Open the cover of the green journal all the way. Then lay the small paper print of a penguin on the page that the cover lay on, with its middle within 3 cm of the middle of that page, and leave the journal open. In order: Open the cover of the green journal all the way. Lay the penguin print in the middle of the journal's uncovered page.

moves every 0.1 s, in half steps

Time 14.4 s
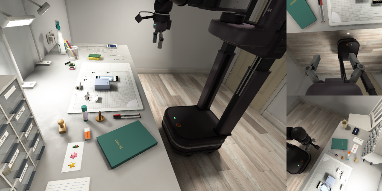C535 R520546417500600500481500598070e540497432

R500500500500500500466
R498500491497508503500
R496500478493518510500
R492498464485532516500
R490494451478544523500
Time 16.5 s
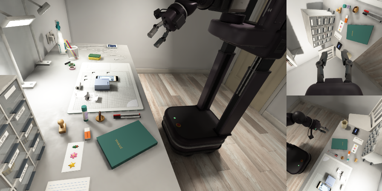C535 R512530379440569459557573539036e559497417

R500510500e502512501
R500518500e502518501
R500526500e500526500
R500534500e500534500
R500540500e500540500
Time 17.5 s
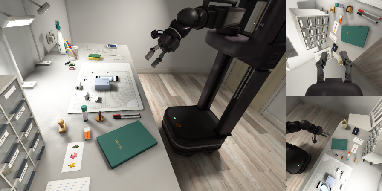C535 R512550379441570460558571540036e558515417

R499550502e500544500
R500552500e500544500
R500552500e501544498
R500552500e501544498
R500552500e500544500
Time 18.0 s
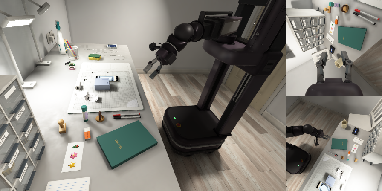C535 R512563379441570460558571540036e558527417

R500552500e501544498
R500552500e499544498
R500552500e498544499
R500552500e499544498
R500550500e500544500
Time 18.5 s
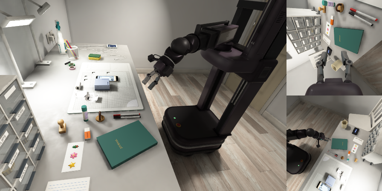C535 R512575379441570460558571540036e558540417

R500550500e500544500
R500552500e498544499
R500552500e499544498
R500552500e498544499
R500550500e500544500
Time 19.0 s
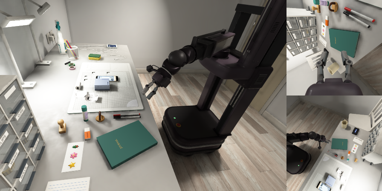C535 R512588379441570460558571539036e558552417

R500552500e498544499
R500552500e498544499
R498552499e498544499
R500552500e498544499
R500550500e500544500
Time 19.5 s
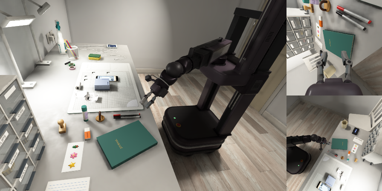C535 R512600379441570460558571540036e558565417

R500550500e500544500
R500552500e498544499
R500552500e500544500
R500550500e500544500
R500546500e502544501
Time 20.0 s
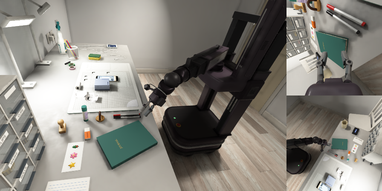C535 R512613379441570459558572539036e558577417

R500540500e503544503
R500530500e503534503
R500520500e502520501
R500510500e500510500
hold
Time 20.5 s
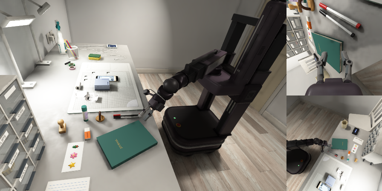C535 R512619379440569459557573539036e559585417

hold
hold
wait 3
R490520493510502488500
R481534486518502476500
R477528485513502479500
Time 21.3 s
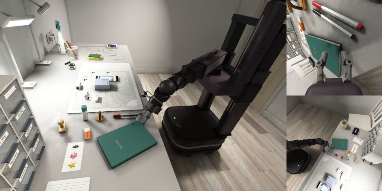C535 R510623377448578465564563543036e554585413

R482512490505500489500
R490504493
R492500493
R495494496500498508500
R499486498497494516500
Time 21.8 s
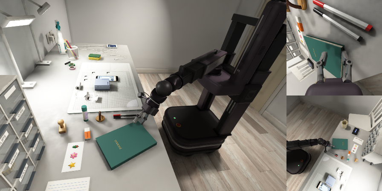C535 R507623375447578465563563545036e550585410

R505476497495490524500
R506468495496486528500
R508462494500482535500
R509458490502478540500
R515456486508476544500
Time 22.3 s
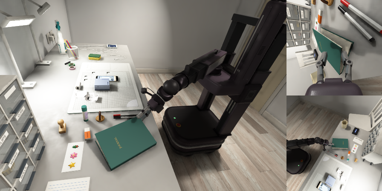C535 R509615374434561456537577551036e558585414

R518454481513476548500
R523454473520476552500
R526454468526478554500
R529456461532486554500
R532460455538492553500
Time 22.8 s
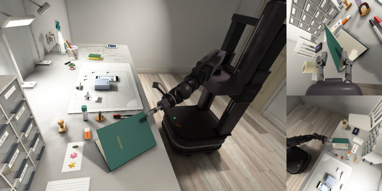C535 R516602365419534453485566573036e570585409

R535466448546500549500
R534472441551506545500
R536480436555512538500
R539488434560514531500
R542498431563512521500
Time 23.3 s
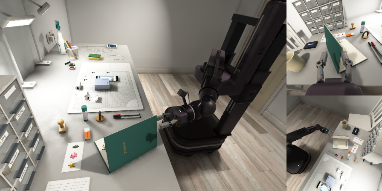C535 R527596348406523474476513596036e583585386

R544508432561508512500
R544516438548506502500
R541524448533506493500
R532538462534498483500
R522548469543486475500
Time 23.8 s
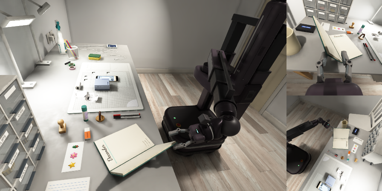C535 R538603334407536487477473593036e592586364

R511544472556470479500
R504538468565456486500
R501536469564448490500
R500534473559444491500
R499534477557444492500
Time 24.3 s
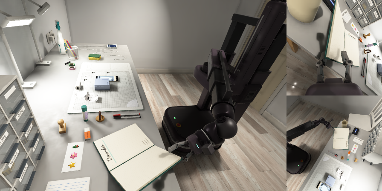C535 R539613326421557476439436547036e588585361

R498538479555444490500
R499540481553442489500
R498540485550444488500
R500538487546446487500
R505528491538452491500
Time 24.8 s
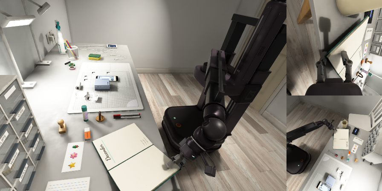C535 R539623321443577471425437480036e578585358

R507510498527460500500
R509502505515472505500
R512500508507484504500
R517496512501492504500
R521492513498494506500
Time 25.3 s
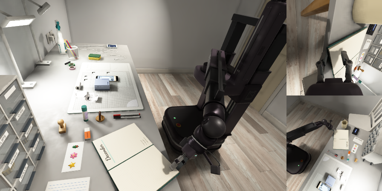C535 R542624322446578469433438461036e579585360

R515492511496496505500
R507496504
hold
hold
R498490514496502507483
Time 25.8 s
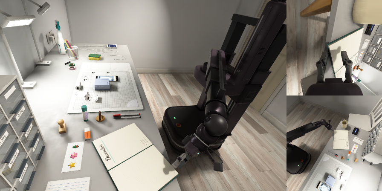C535 R544622324444576466435435461036e582585363

R493482531494504513500
R472484552495504511500
R447490563496506507500
R432494573497508503500
R429496577499510502500
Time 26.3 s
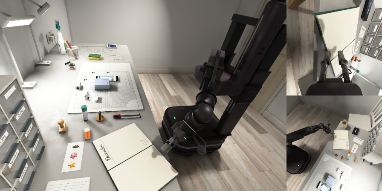C535 R532620340437570467438428467019e577585376

R426498578499510502500
R424498577499510502500
R424498577500510500500
R424498577500510500500
R425498575500510500500
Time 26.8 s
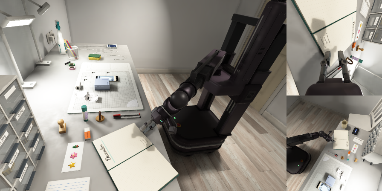C535 R512619362433569472436428474019e561585393

R425498575500510500500
R424498577500510500500
R424498577502510501500
R425498575502510501500
R425498575500510500500
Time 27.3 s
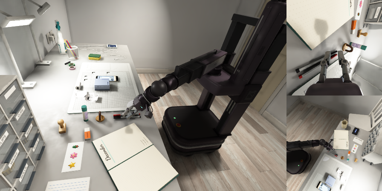C535 R491619382431569479434428479019e544585409

R425498575500510500500
R425498575500510500500
R425500575500510500500
R425500575500510500500
R425498575500510500500
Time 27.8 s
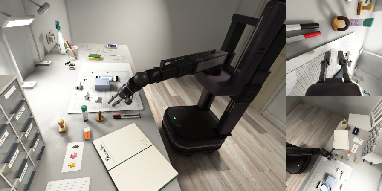C535 R472619401430569484432428485019e527585424

R427498574500510500500
R436498566500508500500
R446500555502508501500
R461500540
R473500527500504500500
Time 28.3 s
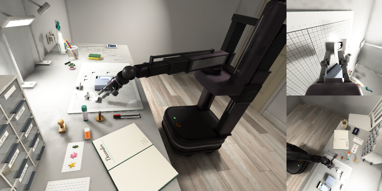C535 R456619419429569489432428490019e513585435

R481498521
R485498514500502500500
hold
R498500501
hold
hold
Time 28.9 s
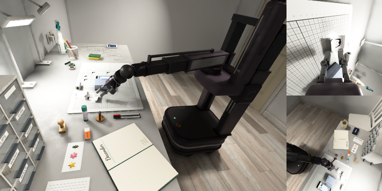C535 R453619421428569490432428491019e510585438

R495508496502502492500
R490518493503504484500
R488518490501504484500
R490514493502502486500
R493512496502502488500
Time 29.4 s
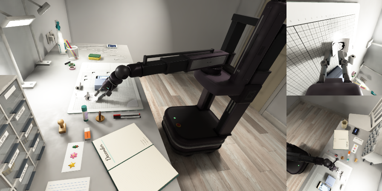C535 R451623419437577493423436491019e505585435

R495508496501502490500
R497504497
hold
hold
hold
R500500500500500500481
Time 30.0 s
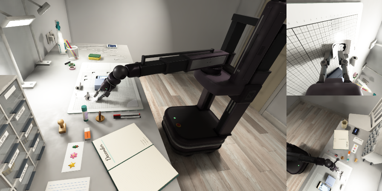C535 R450624419439579494421439492019e502585434

hold
hold
hold
R500498500
R502496501499500504500
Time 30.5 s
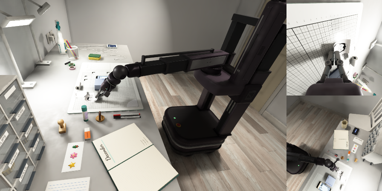C535 R450624419439579494421439492001e502585434

R502492501500500506500
R502486501498500512500
R502482501497500516500
R504482501499500516500
R502486501498500512500
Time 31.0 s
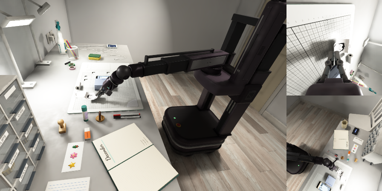C535 R451620419431572493428431492001e507585434

R500492500
R500496500
hold
hold
hold
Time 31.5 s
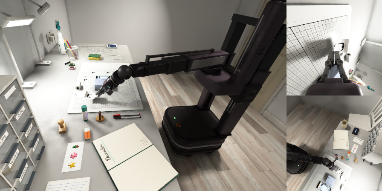C535 R451619419429570492430429493001e508585435

R512500495501498502500
R529500488501496502500
R548500481500492500500
R562498475500490500500
R576498469500488500500
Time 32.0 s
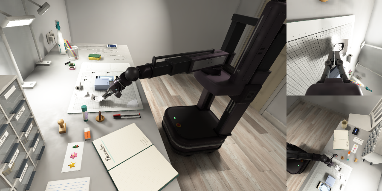C535 R462619414429569488432428488001e517585433

R585498461500486500500
R586498457500484500500
R583498452500484500500
R578498444498484499500
R570498434498484499500
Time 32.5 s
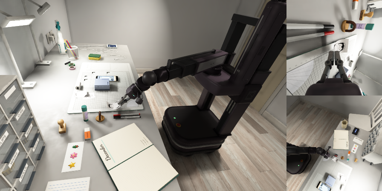C535 R483619402431569479434428480001e537585428

R559498424500484500500
R547498414500482500500
R534498408500482500500
R526498408500484500500
R520498406500484500500
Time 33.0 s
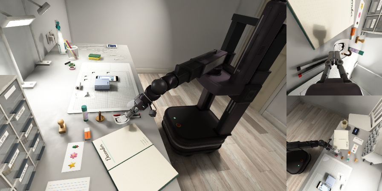C535 R496619377435569468439427469001e545585412

R518500405498484499500
R515502410501486498500
R514504421501488498500
R510508438502490494500
R507510456504492493500
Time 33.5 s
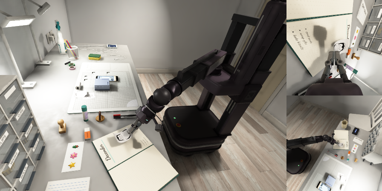C535 R499620356441571462440430461001e545585394

R503512476507496492500
R501514490507498492500
R499510498504500493500
R500508500504500495500
R500504500501500496500
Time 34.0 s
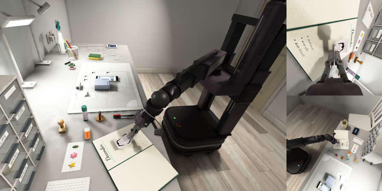C535 R499623353446576464437435458001e543585389

hold
hold
hold
R500500500500500500521
hold
hold
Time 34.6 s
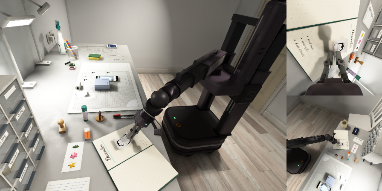C535 R499623353446576464436435458011e542585389

hold
hold
hold
R501496502499500502500
R507492504496500505500
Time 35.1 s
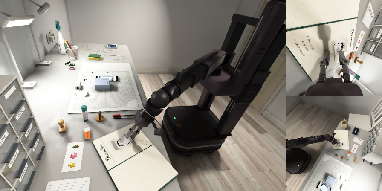C535 R500622354445576464437434458022e543585390

R514484508493500510500
R519474512488500517500
R521472515488500519500
R517476512489498515500
R510484507493500508500
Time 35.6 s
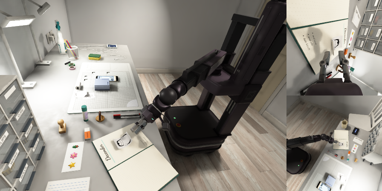C535 R504616356436564457447423464022e551585396

R503492503497500503500
R500498500499500502500
hold
hold
R500496500
R500484500e500486500
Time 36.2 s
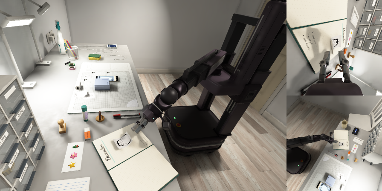C535 R505616357435563457448422465022e552585397

R499468502e500468500
R499454502e501458502
R500444500e503456503
R500444500e504456501
R500446500e502456501
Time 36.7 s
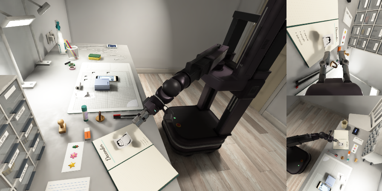C535 R505604357434561456449421466022e553574397

R500448500e500456500
R500450500e500456500
R500458500e497456497
R498474499e495468496
hold
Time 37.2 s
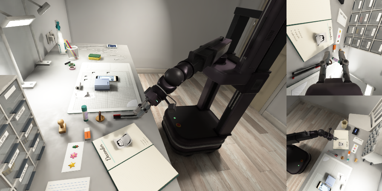C535 R505593357435563457448422465022e552563397

hold
hold
hold
hold
hold
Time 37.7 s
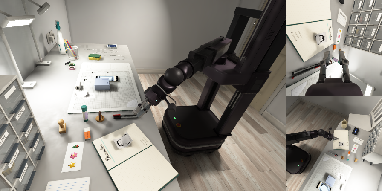C535 R504593357435563457448422465022e552563397

hold
hold
hold
hold
hold
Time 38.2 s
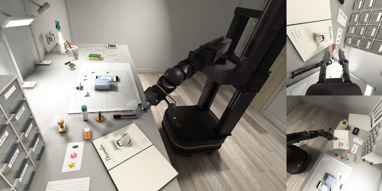C535 R504593357435563457448422465022e552563397

done
